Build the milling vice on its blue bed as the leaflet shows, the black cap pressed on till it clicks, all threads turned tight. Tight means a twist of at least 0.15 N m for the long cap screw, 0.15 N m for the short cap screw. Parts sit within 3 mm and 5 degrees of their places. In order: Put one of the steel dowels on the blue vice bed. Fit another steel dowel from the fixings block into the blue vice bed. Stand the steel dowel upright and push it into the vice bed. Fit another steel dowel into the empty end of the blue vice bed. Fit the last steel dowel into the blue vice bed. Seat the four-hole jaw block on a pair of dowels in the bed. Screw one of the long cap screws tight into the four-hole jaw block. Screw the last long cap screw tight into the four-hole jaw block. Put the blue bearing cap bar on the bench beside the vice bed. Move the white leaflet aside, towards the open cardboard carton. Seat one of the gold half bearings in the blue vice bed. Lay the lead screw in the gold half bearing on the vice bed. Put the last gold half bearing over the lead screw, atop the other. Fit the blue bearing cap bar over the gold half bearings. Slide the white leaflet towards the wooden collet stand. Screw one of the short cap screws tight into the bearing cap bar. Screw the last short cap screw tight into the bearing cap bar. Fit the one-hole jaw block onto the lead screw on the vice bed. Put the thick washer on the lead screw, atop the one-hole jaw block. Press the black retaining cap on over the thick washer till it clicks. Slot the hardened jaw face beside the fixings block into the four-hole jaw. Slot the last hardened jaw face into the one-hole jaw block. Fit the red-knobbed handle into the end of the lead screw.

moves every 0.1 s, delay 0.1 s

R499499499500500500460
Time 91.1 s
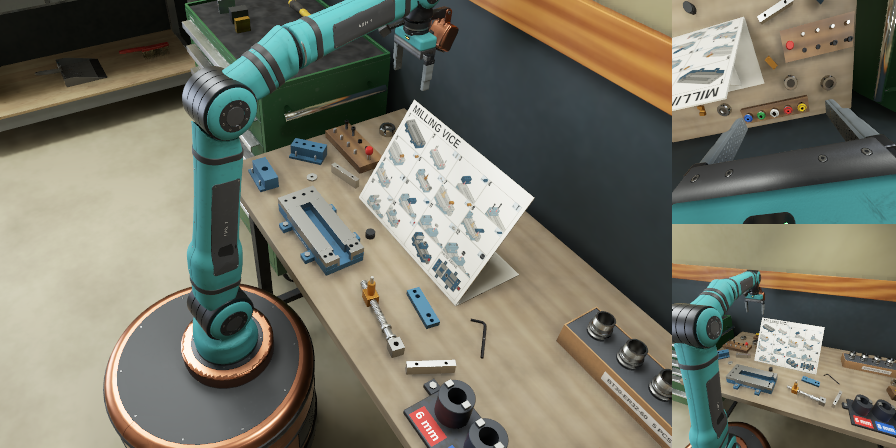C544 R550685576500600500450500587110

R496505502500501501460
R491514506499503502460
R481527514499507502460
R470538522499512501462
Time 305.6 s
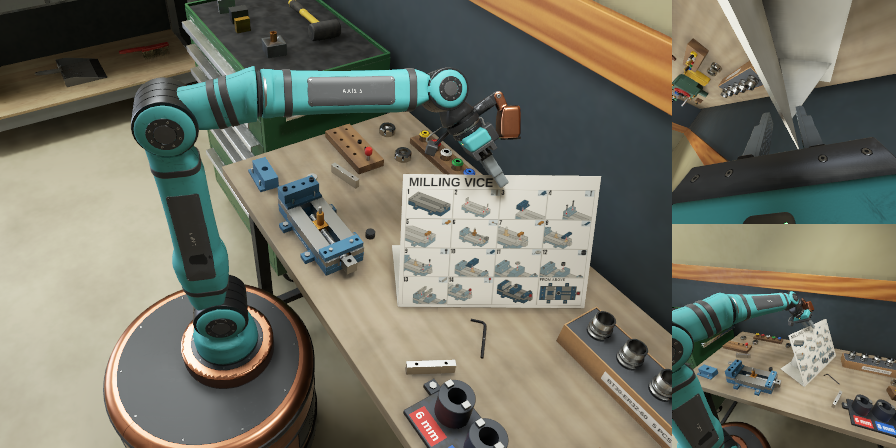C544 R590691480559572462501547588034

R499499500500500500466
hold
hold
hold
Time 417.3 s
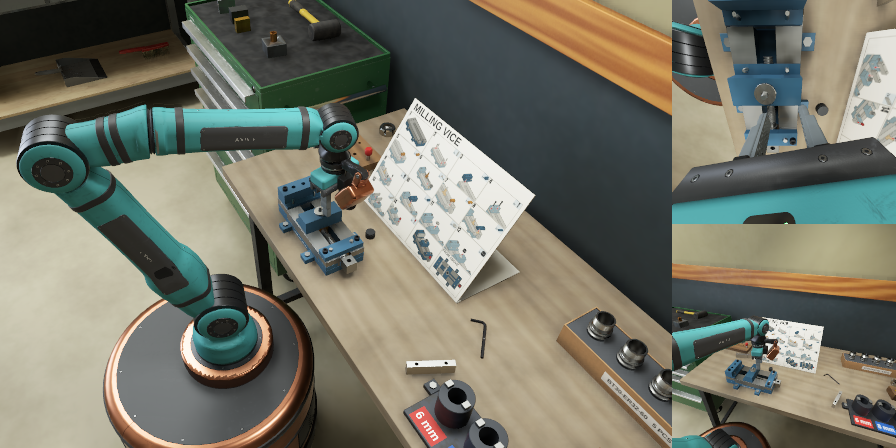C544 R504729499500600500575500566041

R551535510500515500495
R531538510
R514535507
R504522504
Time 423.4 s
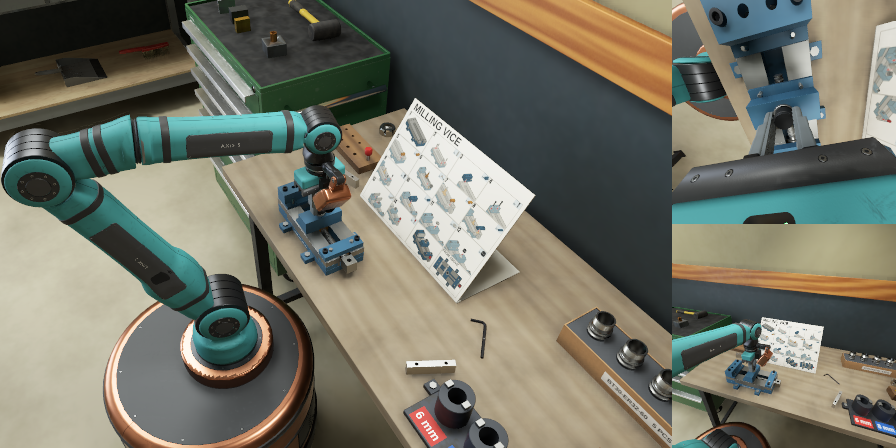C544 R493732501500600500586500550024

R499505500
R499500500
R499498500
R500497500
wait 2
R499498499
R499499499500500500511
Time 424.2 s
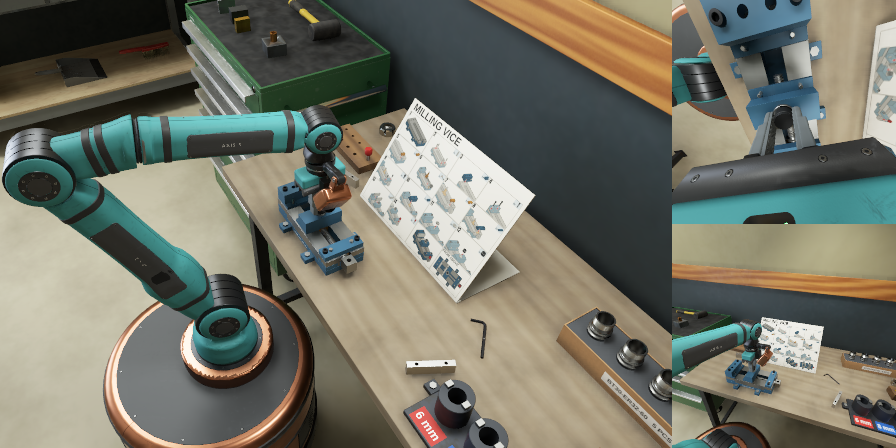C544 R493732501500600500587500550024

hold
hold
R500500500
hold
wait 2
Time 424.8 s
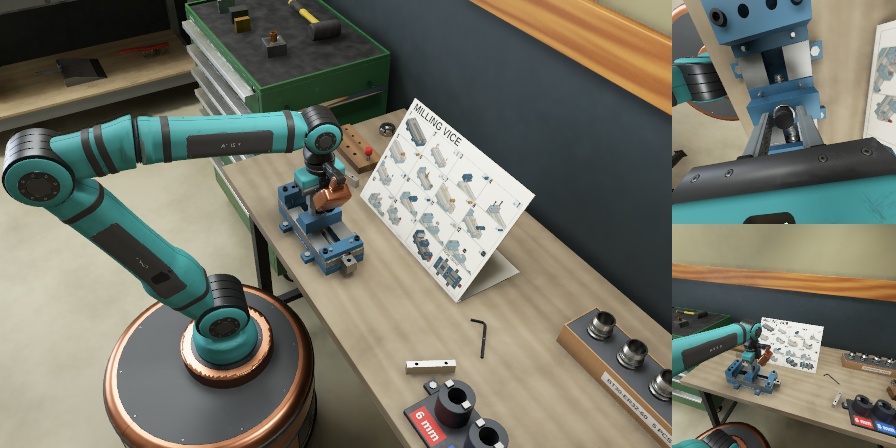C544 R493732501500600500587500550035

R499489500
R499480503500499500500
R495474514500492500500
R490475528500484500500
R487479543500475500500
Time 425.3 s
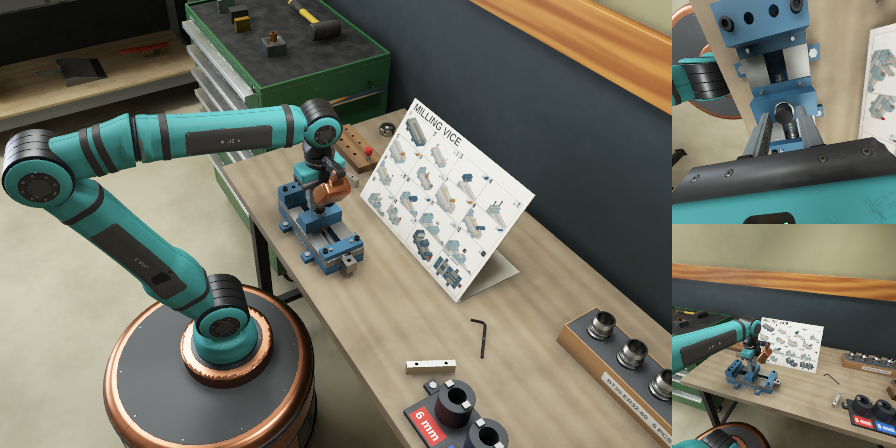C544 R492727503500600500586500552035

R486484553500469500500
R487489562501461500500
R490493570501453501500
R497496575501446501540
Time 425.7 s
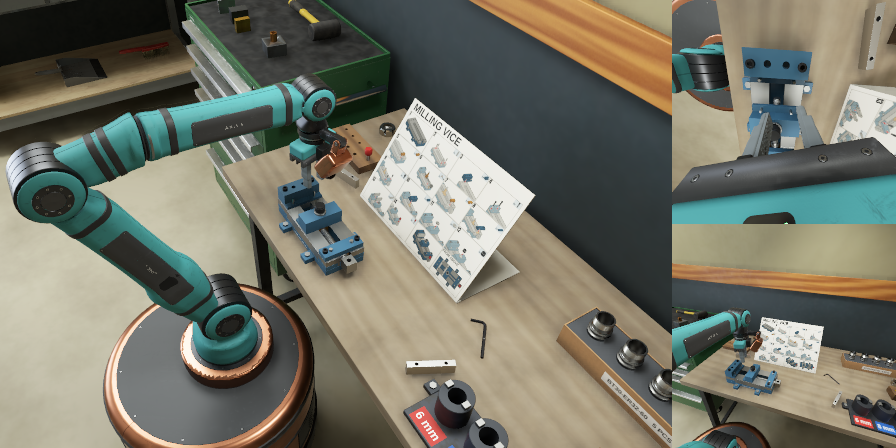C544 R488721518500600499564501577035

R508501577501440501540
R521508573501436500540
R536519563501435500540
R546530549501438500529
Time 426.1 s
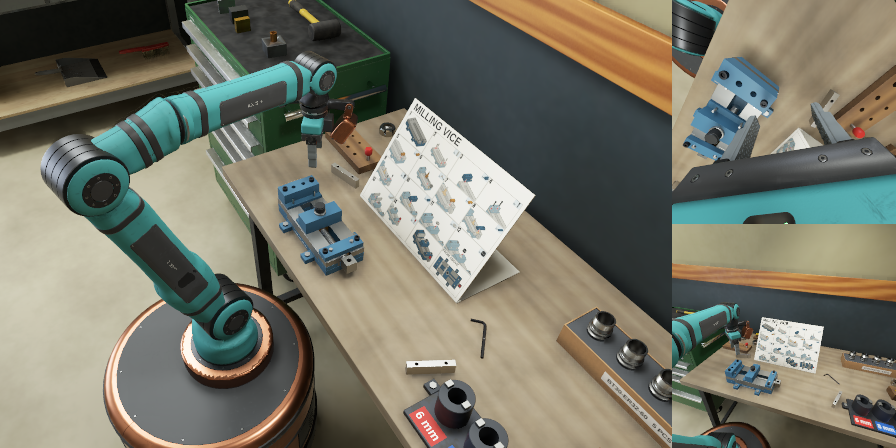C544 R490721543500600499504501600081

R547543533501445501500
R540549519501456500500
R525547508501470500500
R513536502501483500500
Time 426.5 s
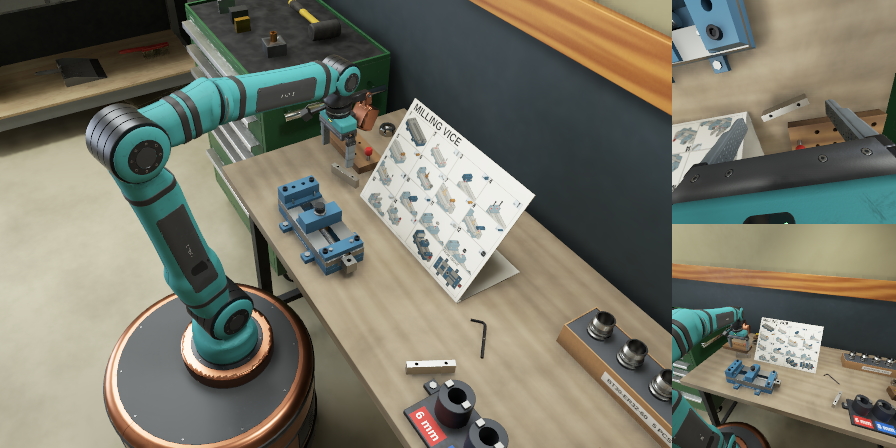C544 R505733556500600499443500582110

R504521500
hold
hold
hold
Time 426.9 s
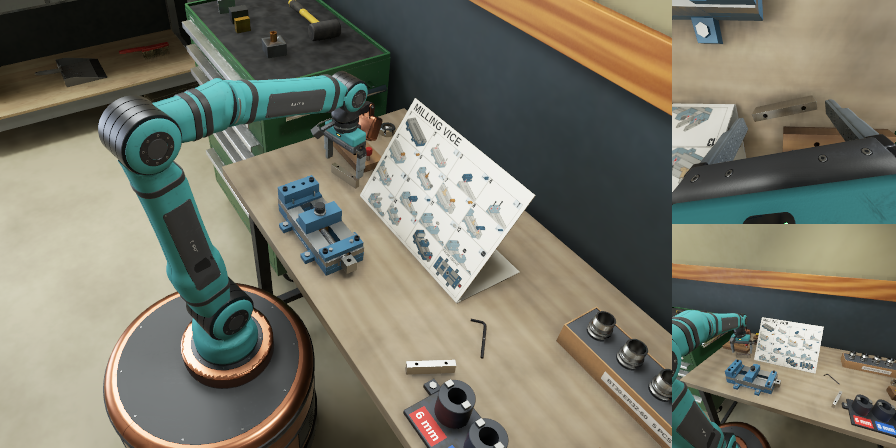C544 R508742557499600500431500573110

R500505499
R500511499500501499500
R500516499
R500516499
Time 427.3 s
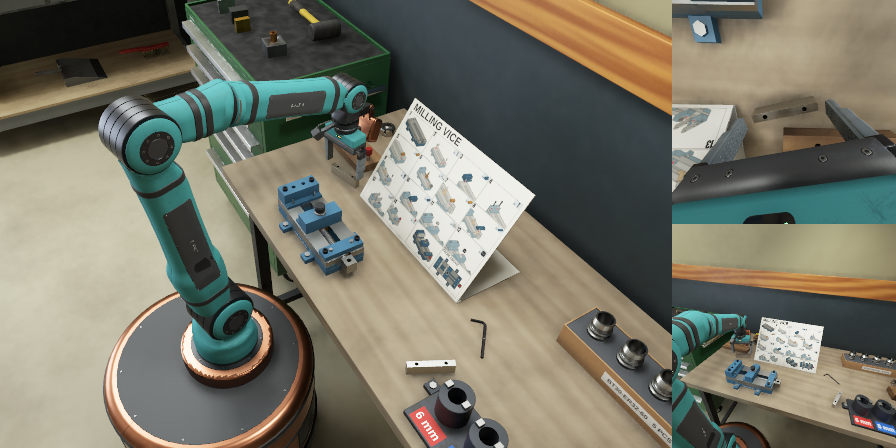C544 R508744557500600500431500573110

R500514500
R499513500
R499511500
R499507499
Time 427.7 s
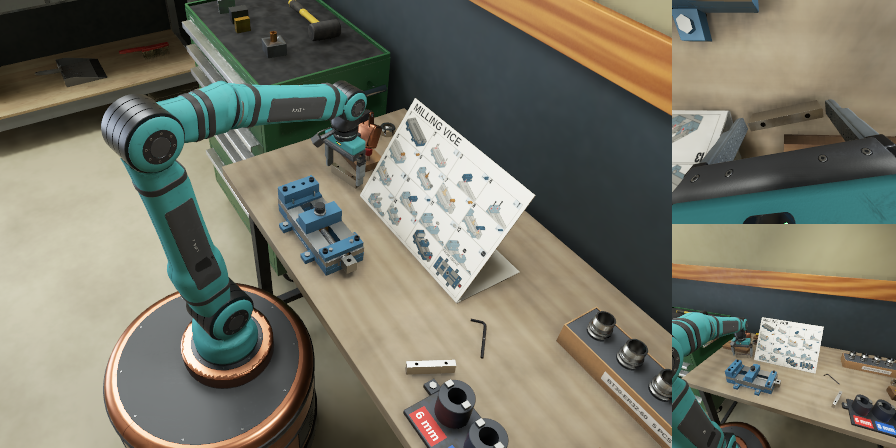C544 R508749557500600500432500573110

R500503499
hold
hold
R499499500500500500460
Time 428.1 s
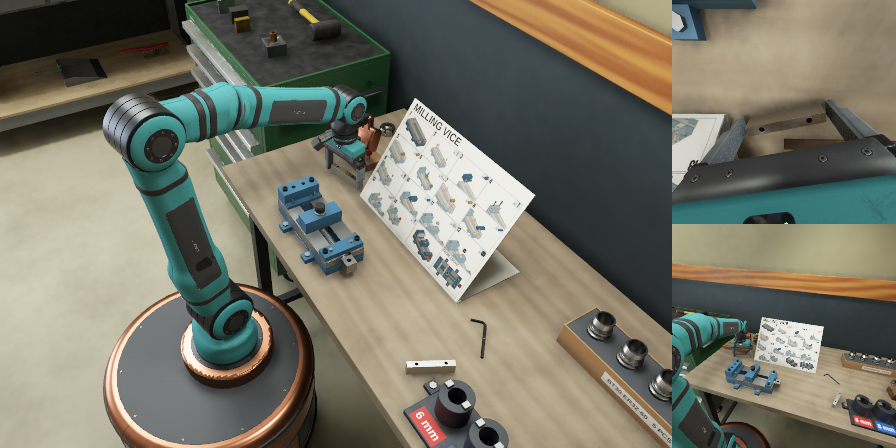C544 R508752557500600500432500573110

R499499500500500500460
R499499499500500500460
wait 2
R499499500500500500460
R499499500500500500490
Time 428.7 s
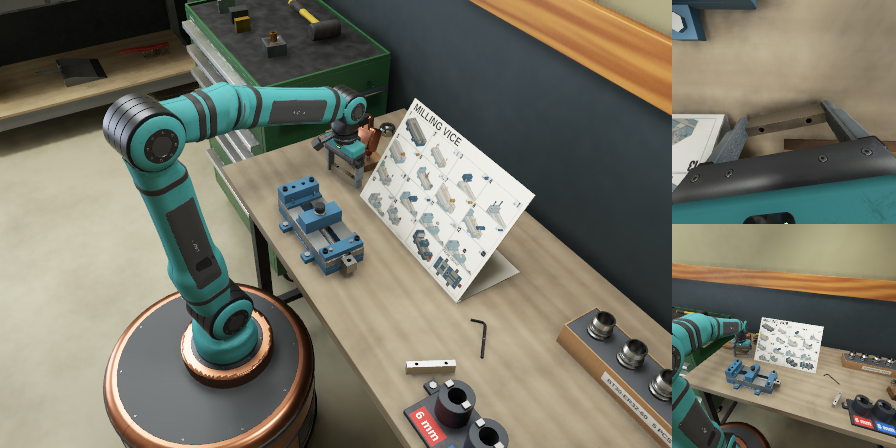C544 R508752557500600500432500573100

R499499500500500500490
R500499499500500500490
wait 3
R499499500
hold
hold
R500490499
R500479498500498500500
R497462495500490500500
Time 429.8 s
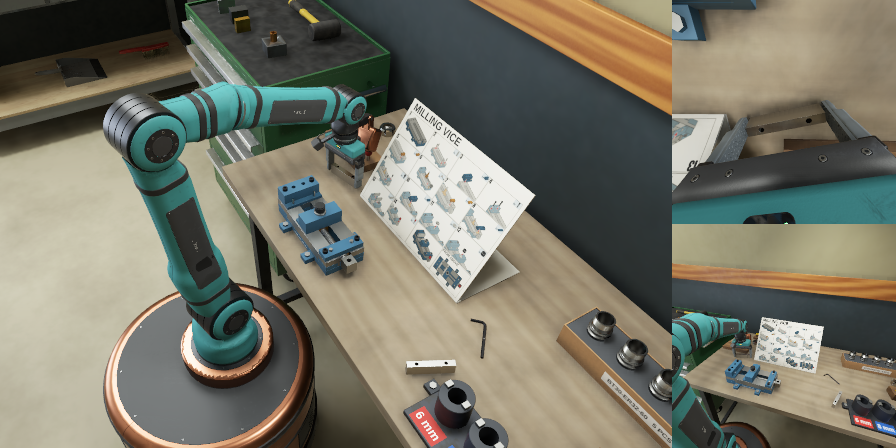C544 R508751557500600500432500573100

R493449490500481500500
R485444479500468500500
R477445467500459500500
R469456455500451500500
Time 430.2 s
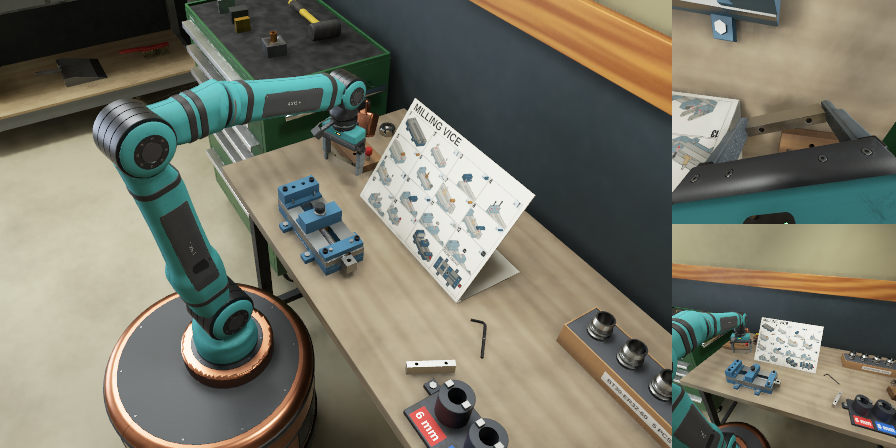C544 R507737554500600500420500559100

R464467447500447500500
R460479442500446500500
R459488440500447500500
R461497444499452501500
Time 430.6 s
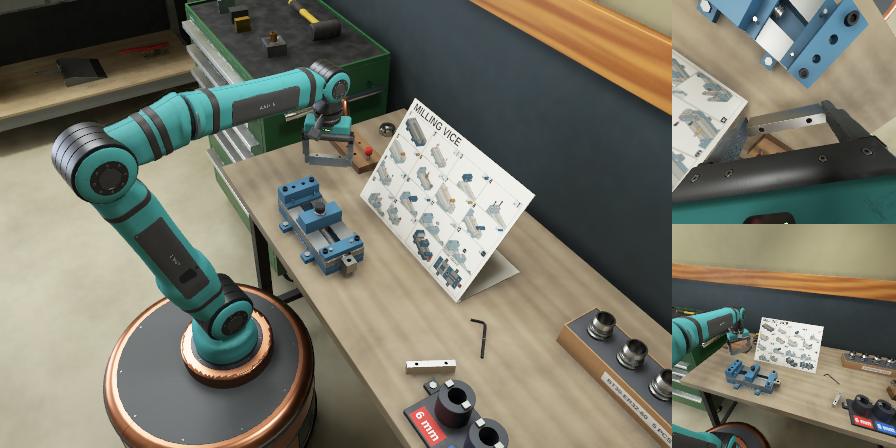C544 R496725538501600500400501505100

R466504451499460501500
R476511466499471501500
R486515479500482500500
R494512491500491500500
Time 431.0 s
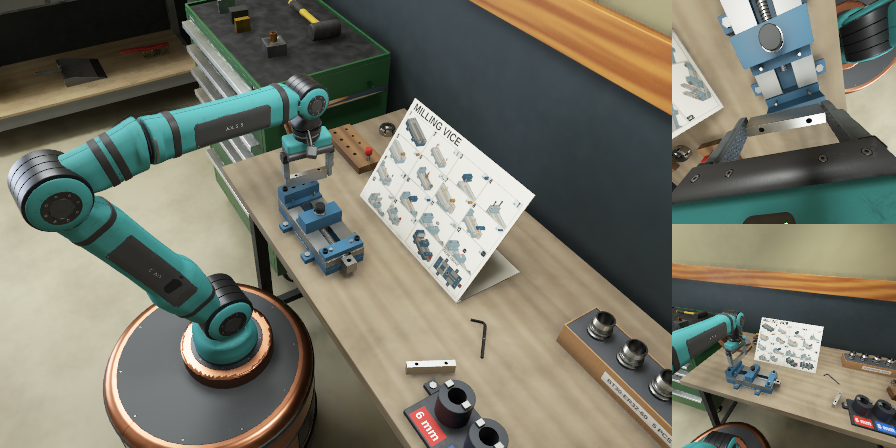C544 R484726522500600500410500457100

hold
hold
hold
hold
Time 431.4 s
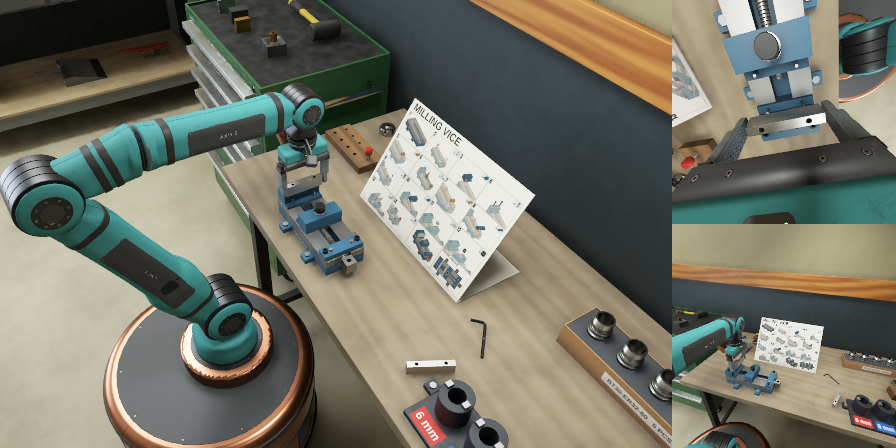C544 R482729520500600500413500450100

R500503500
R499507500
R499511500499500500500
R499511501
R499510501
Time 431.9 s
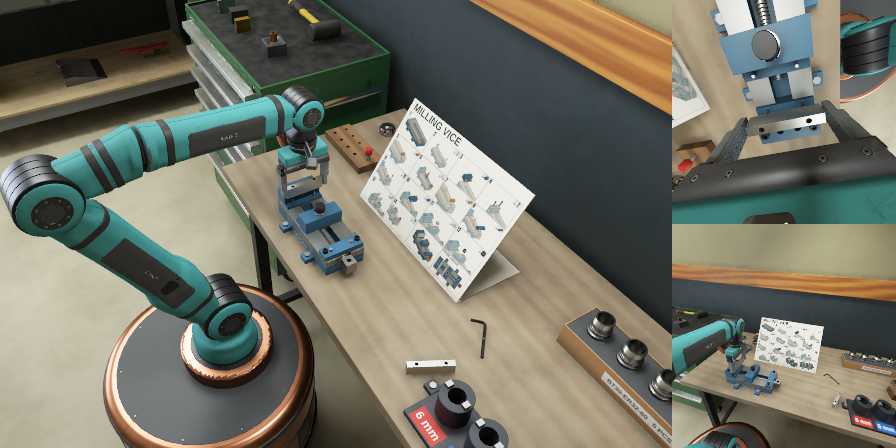C544 R482731520500600500413500450100

R499508501
R499505500
hold
R500500500
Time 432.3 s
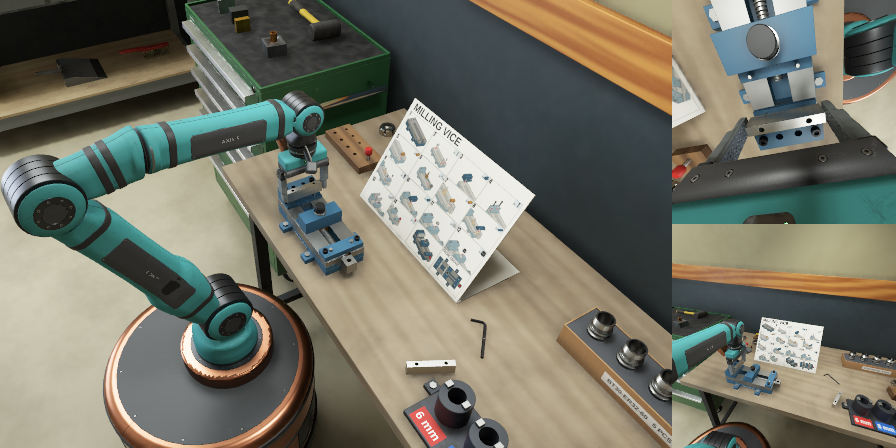C544 R482735520500600499413500450100

hold
hold
hold
R499503500
R500508500
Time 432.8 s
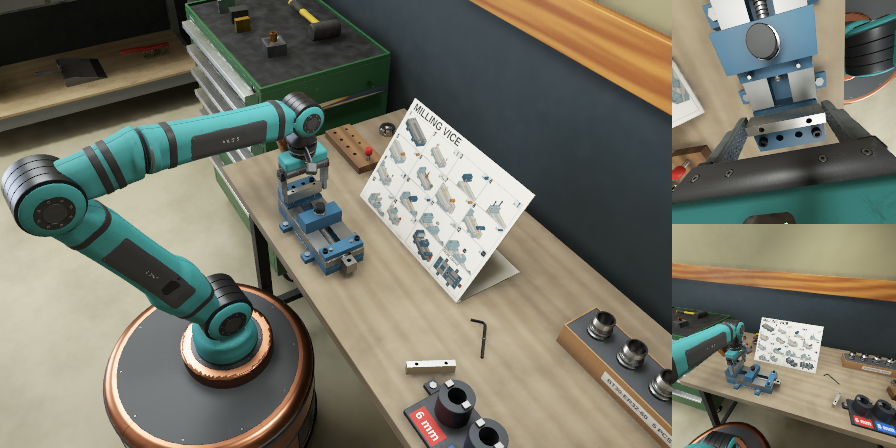C544 R482735520500600499413500450100

R500509500
R500507500
hold
hold
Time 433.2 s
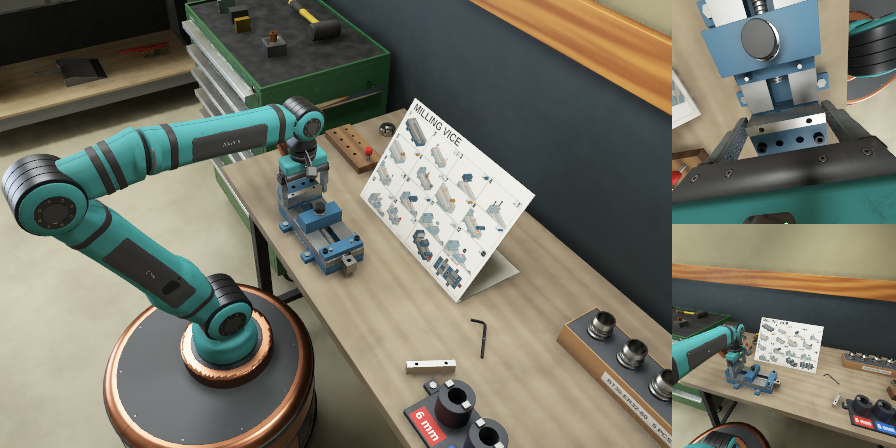C544 R482738520500600499413500450100

hold
R500500499500500500500
R500501499500500500510
R499500500
R499499500
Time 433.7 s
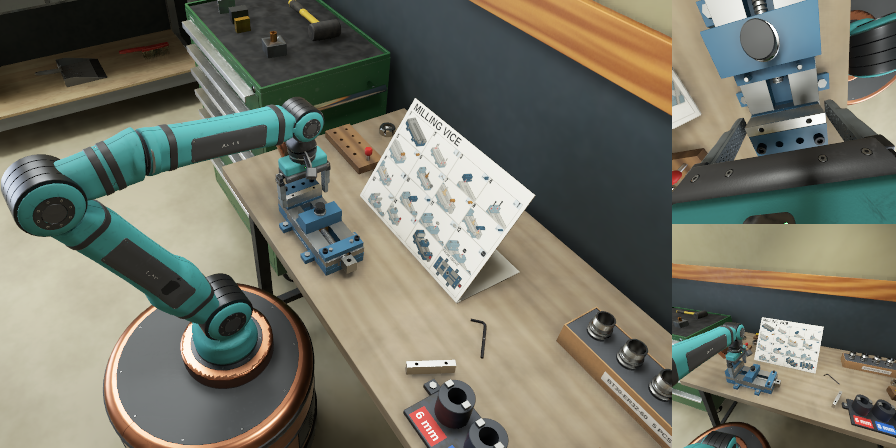C544 R482738520501600500413500450110

hold
hold
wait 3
R500490500
R500480498
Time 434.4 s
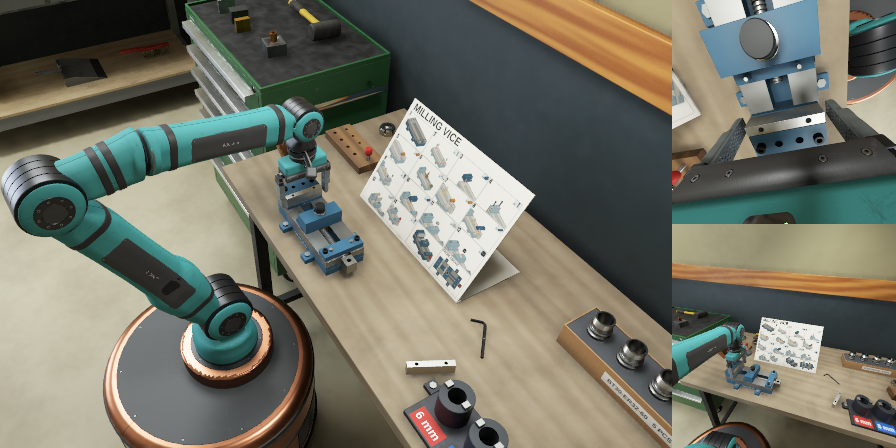C544 R482738520500600499413500450110

R504473492500501500500
R509473483500502500500
R518478471500503500500
R524484460500505500500
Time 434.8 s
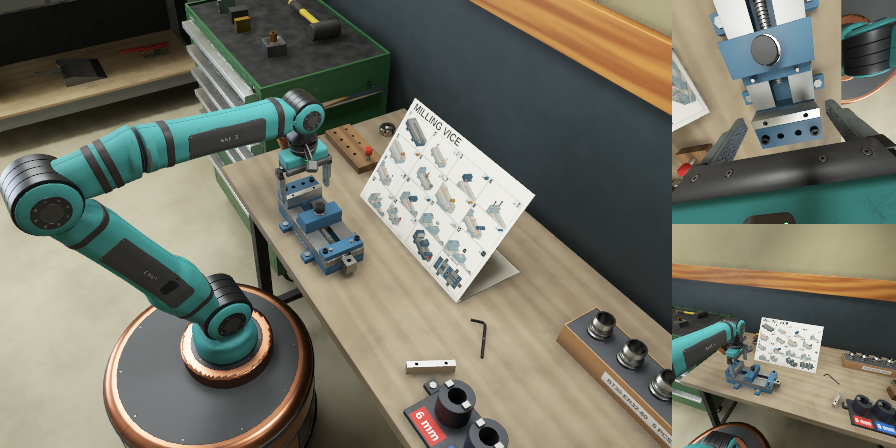C544 R483731518500600500413500451110

R529489453500505500500
R530493449499506500500
R532494447499506500500
R533496445499506500500
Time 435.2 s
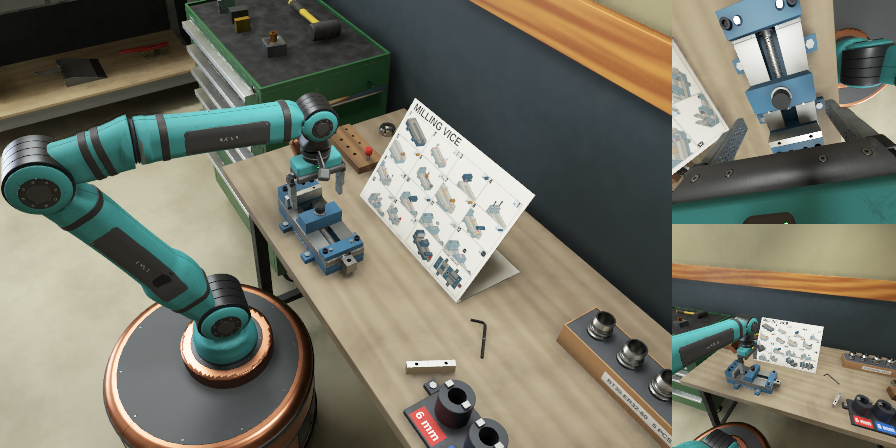C544 R492727504500600500410500456110

R534497444499506499500
R535498441499507499500
R537499438499508500500
R539500434499508500500
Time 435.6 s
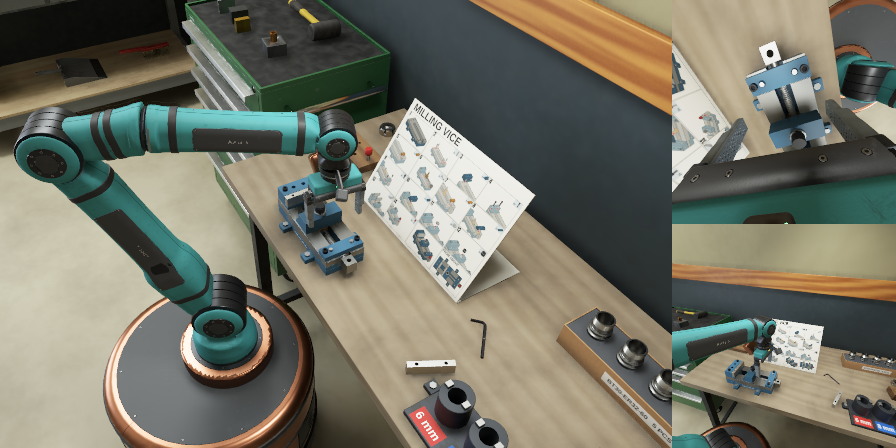C544 R503726486500600500407500462110

R540501432499509500500
R541501431499509500500
R541502430499509500500
R542503430499509500500
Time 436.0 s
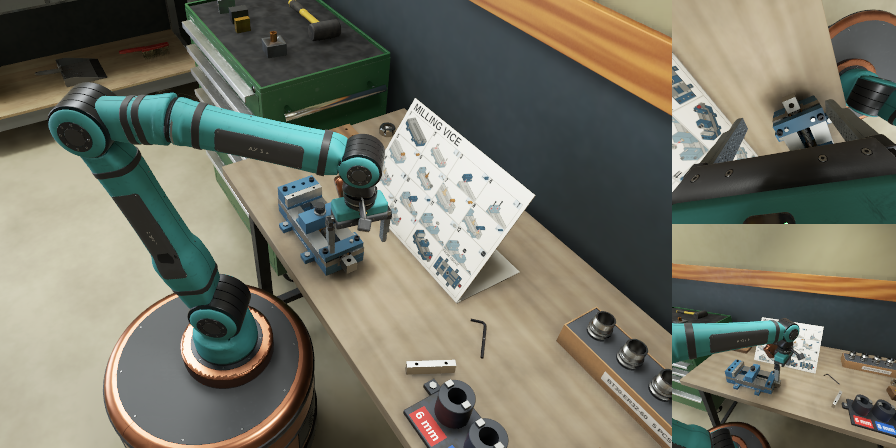C544 R516726464500600501404500471110

R542504429499509499500
R541505430499508499500
R541507430499508499500
R541509431499508500500
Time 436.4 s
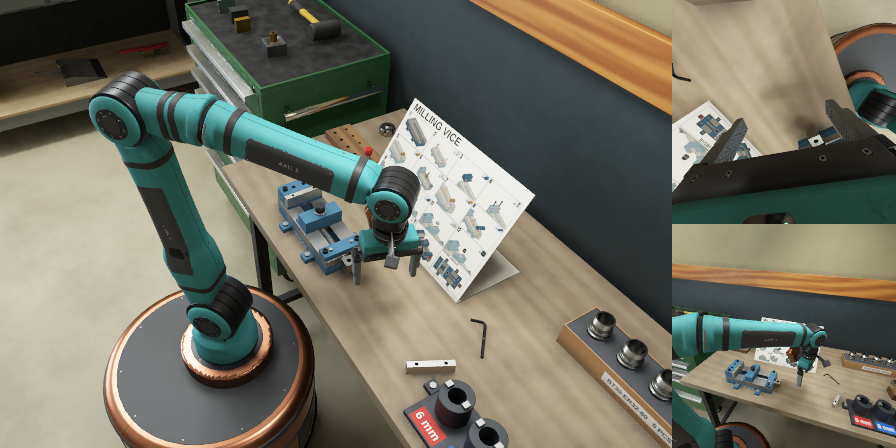C544 R529727441500600501402500481110

R541513431499508500500
R539518435499508500500
R535526441499507500500
R527531454499506500500
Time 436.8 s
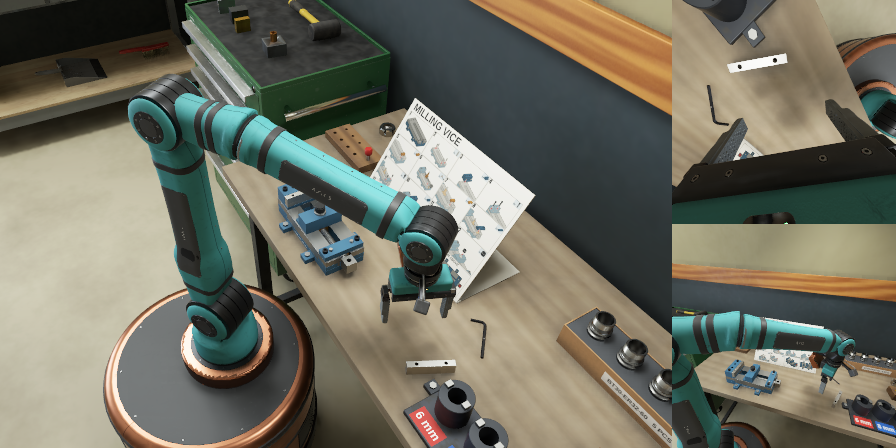C544 R543731418500600501400500490110

R517532470
R508526485
R502515495
hold
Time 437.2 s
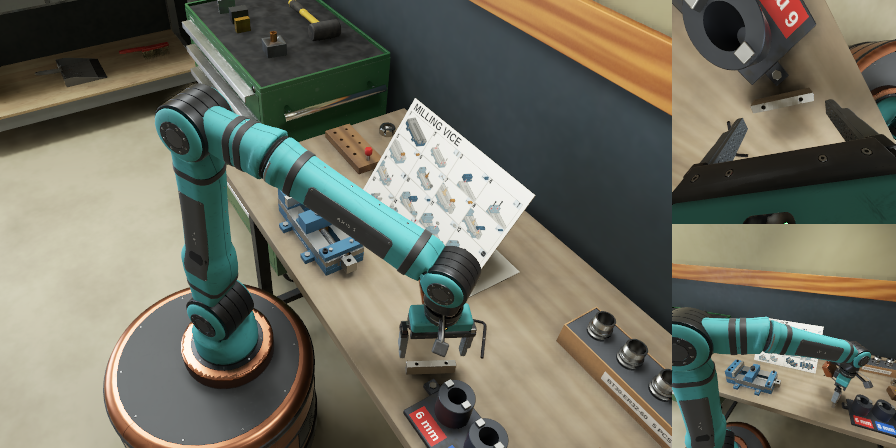C544 R550741406500600501400500495110

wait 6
R499498501
hold
hold
R499505501
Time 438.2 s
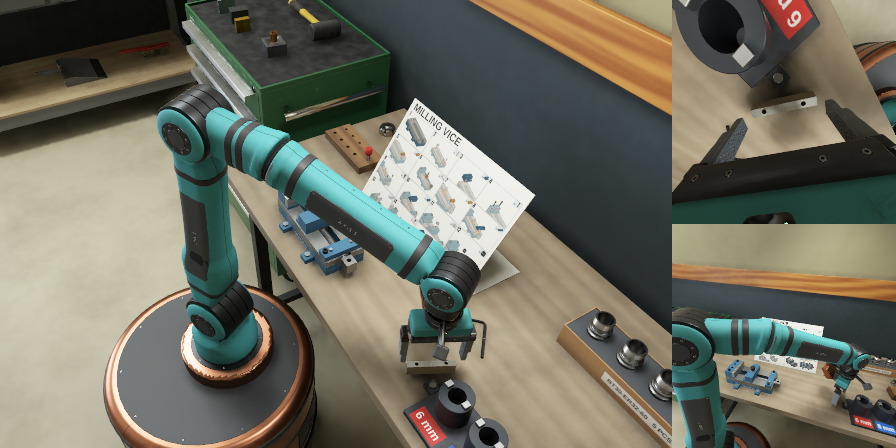C544 R550743406500600500400500495110

R499511501
R499515501
R499514500
R498514500
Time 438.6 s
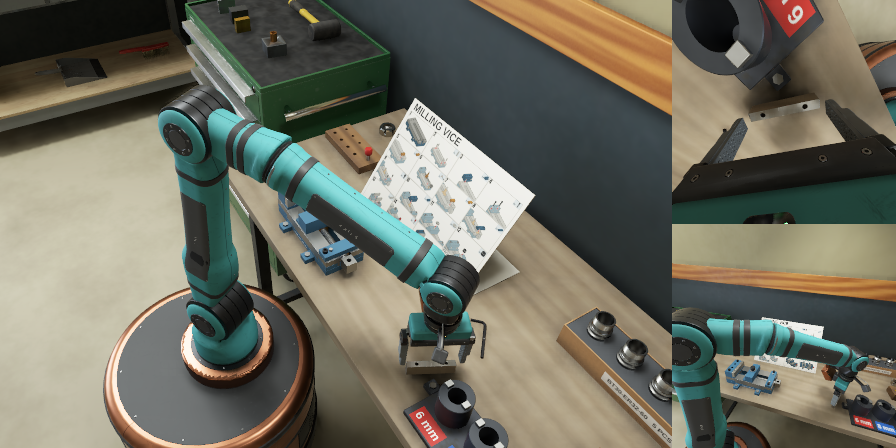C544 R551746406500600500400500495110

R498513500
R499511500
R499507500
R499503501
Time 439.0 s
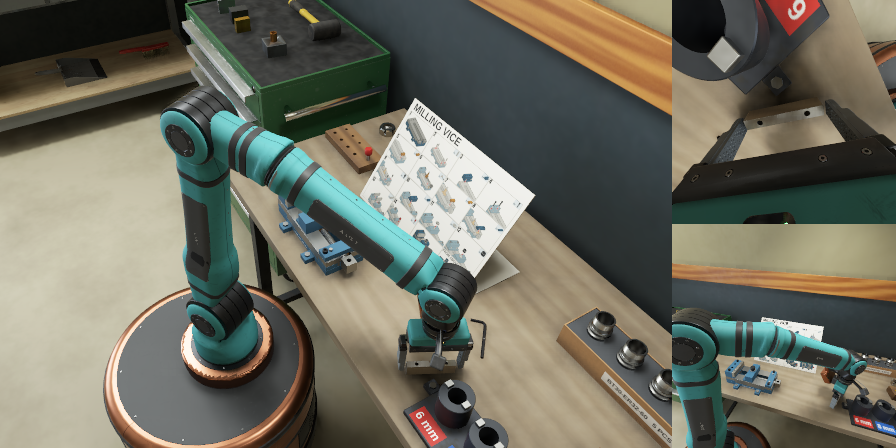C544 R550751406500600500400500495110

hold
hold
R499499500500500500460
R499499500500500500460
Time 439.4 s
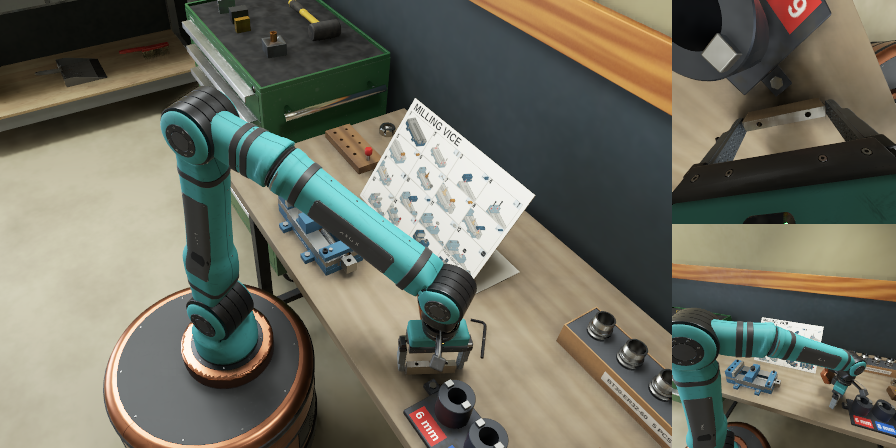C544 R550751406500600500400500495108

R499499500500500500460
R499499500500501500490
R499499500500501500490
R499499500500500500490
hold
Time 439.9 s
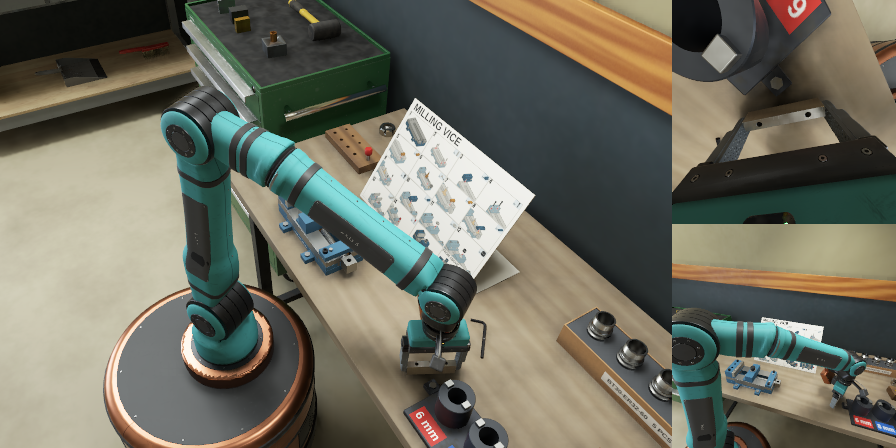C544 R550751406500600500400500496100

hold
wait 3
R498488501
R497475503
R491457512
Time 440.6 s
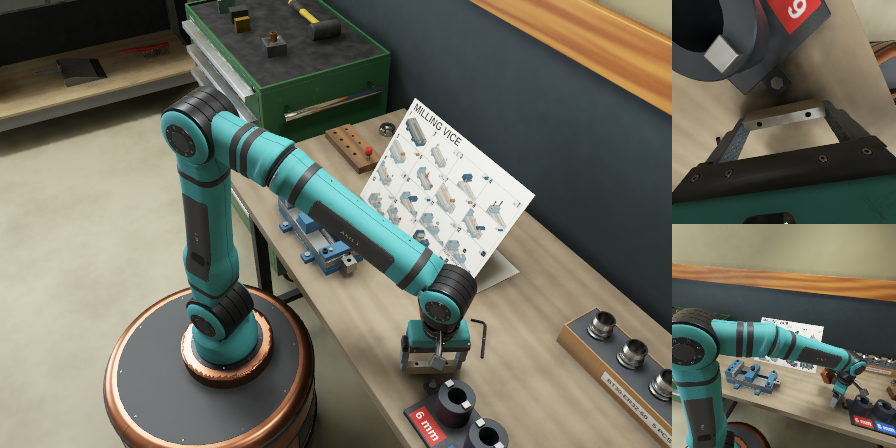C544 R550750406500600500400500496100

R484446524
R473444540
R466450552
R461459560
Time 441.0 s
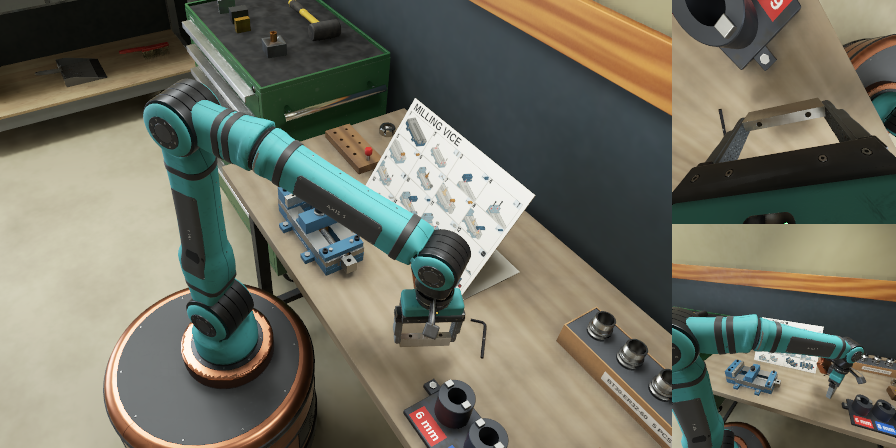C544 R545734415500600500400500496100

R458467565
R456473567
R455477569
R455481570501498500500
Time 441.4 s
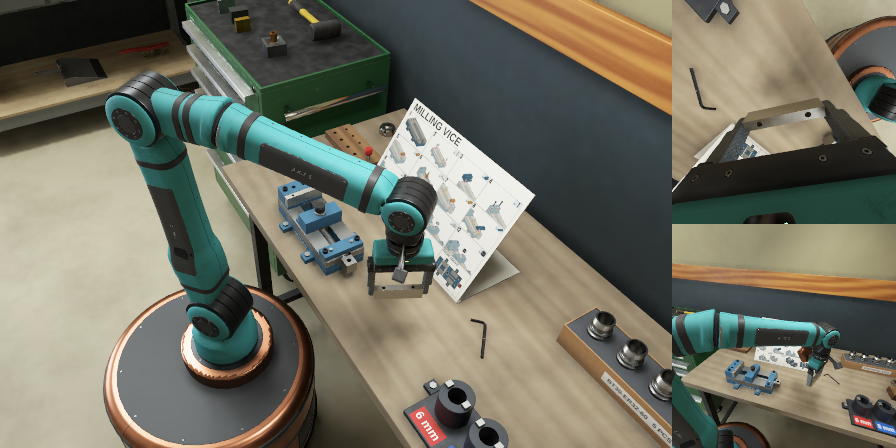C544 R532724436500600499400500496100

R455484570501495500500
R455487570501492500500
R454489571501490500500
R455491570501488500500
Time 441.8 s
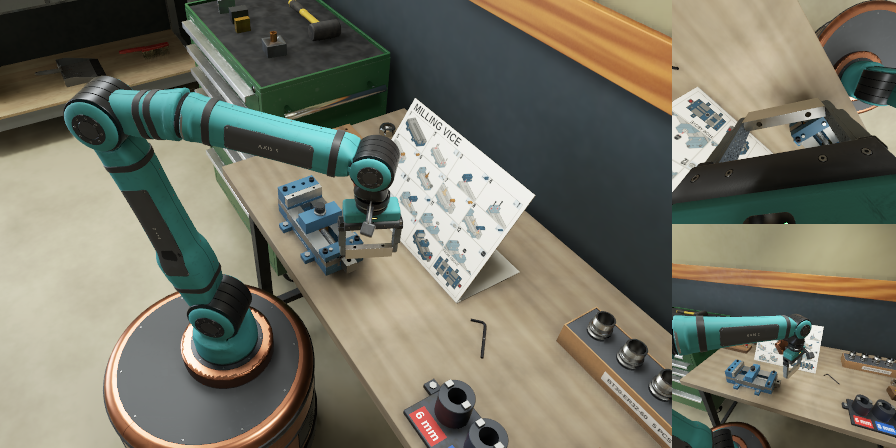C544 R518719459500600499401500490100

R456492569501487500500
R459494565501486500500
R461496562501487500500
R464499558501487500500
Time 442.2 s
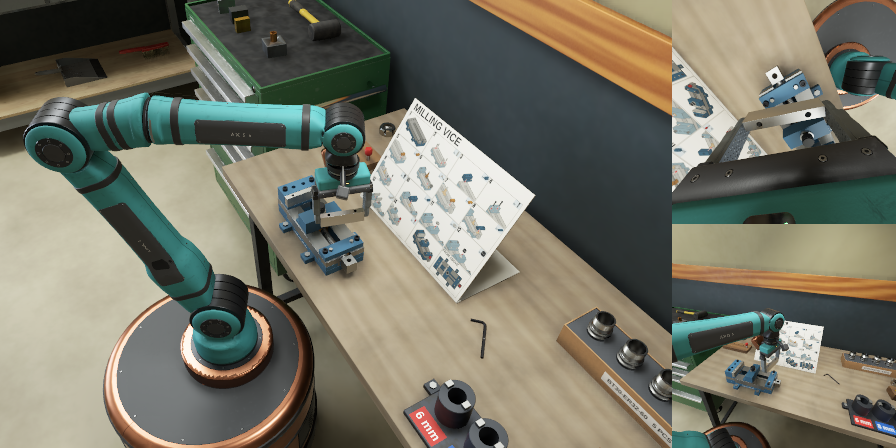C544 R504717482500600499403500476100

R466502555501487500500
R468505553501486501500
R473512547501487501500
R479521539501487501500
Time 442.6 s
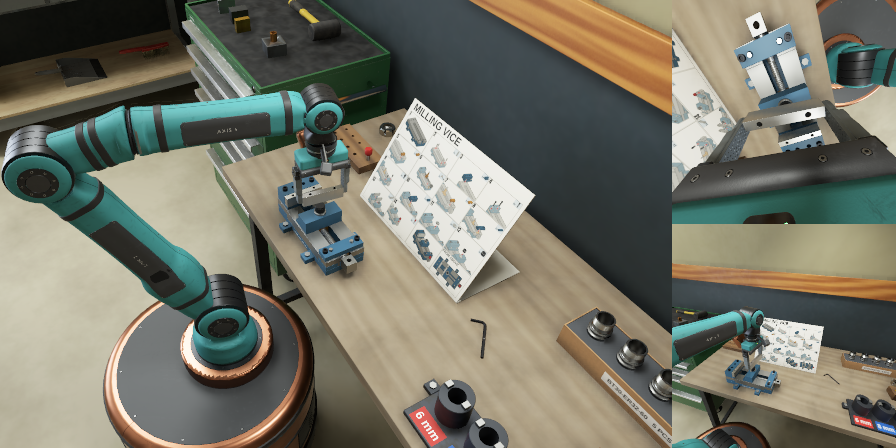C544 R493718500500600499408500461100

R487528525501490500500
R493530513501493500500
R498523505
hold
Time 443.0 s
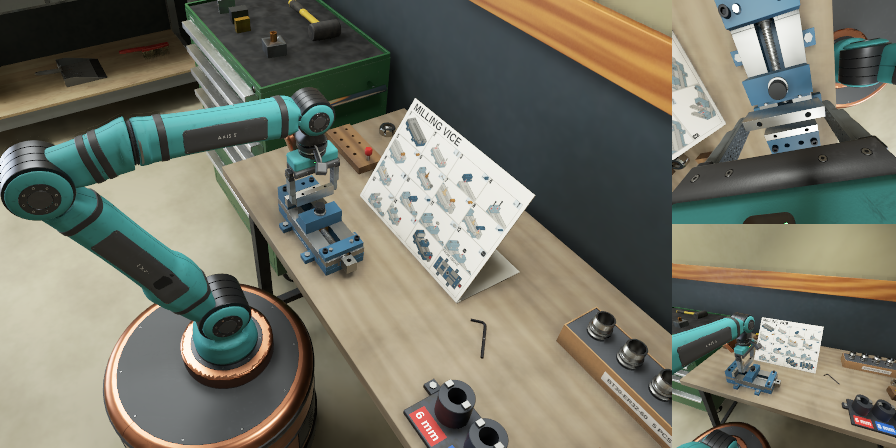C544 R488728509500600500413500451100

hold
R500500500
hold
hold
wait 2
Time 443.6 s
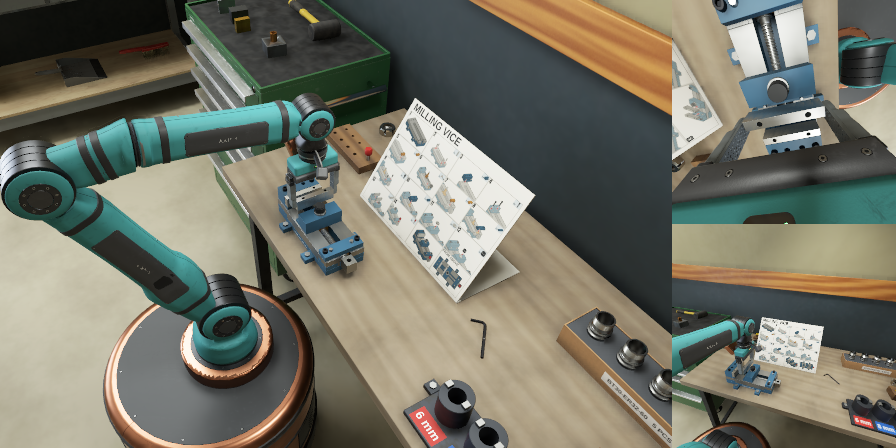C544 R489729509500600500413500451100

R500499499
hold
hold
R500499500
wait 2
R500503500499500500500
R500507500498499499500
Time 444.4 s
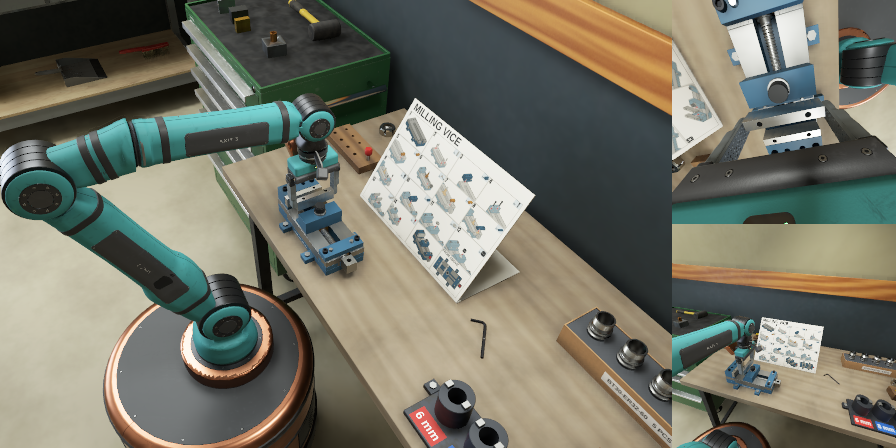C544 R489729509500600500413500451100

R500510500
R501511499
R500510498
R500508498
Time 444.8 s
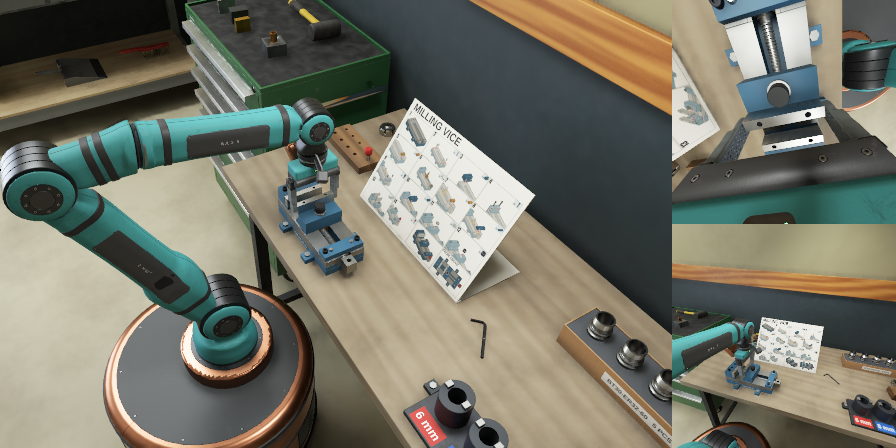C544 R489733509501600499413500450100

R500505499
hold
hold
hold
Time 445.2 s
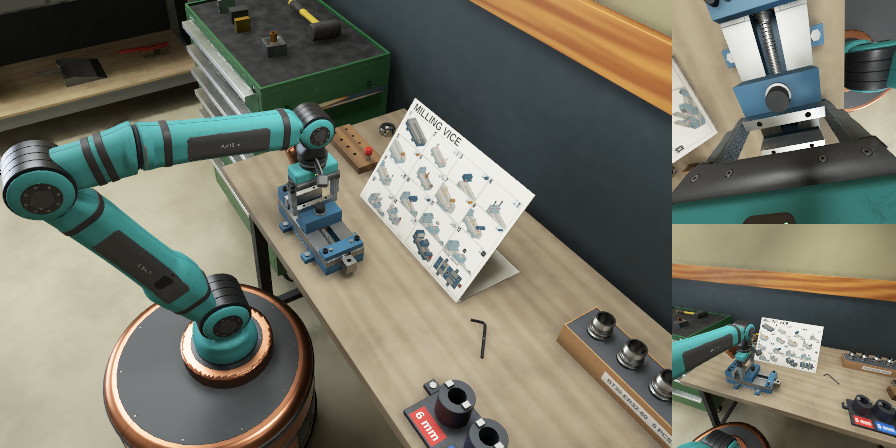C544 R489735508501600499413500450100

R500504500
R500508500
R500510500
R500507500
hold
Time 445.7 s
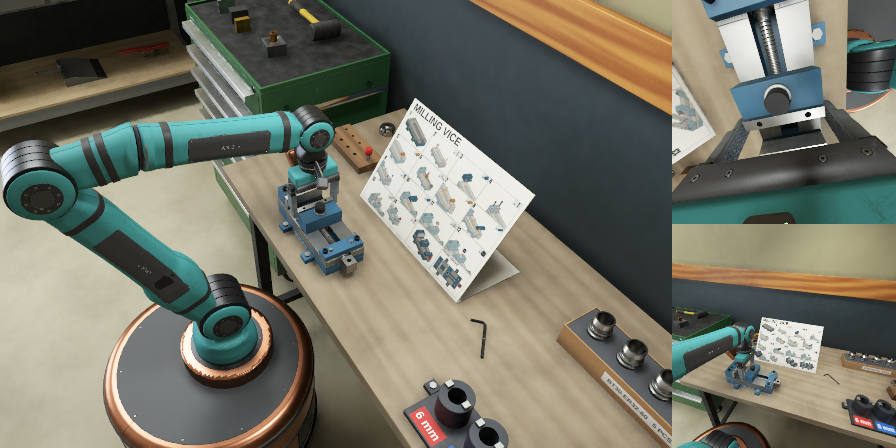C544 R489737509501600498413500450100

hold
hold
R500500499500500500510
hold
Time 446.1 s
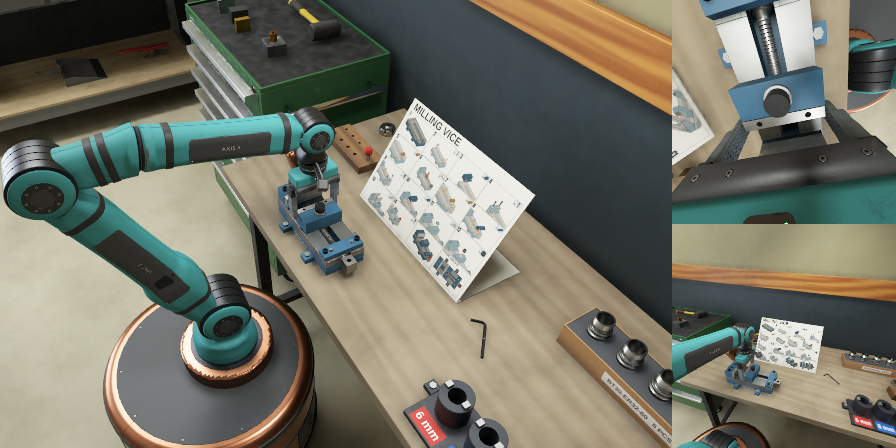C544 R489738509501600498413500450100

hold
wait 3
R500488500
R501476502
R505465509500501500500
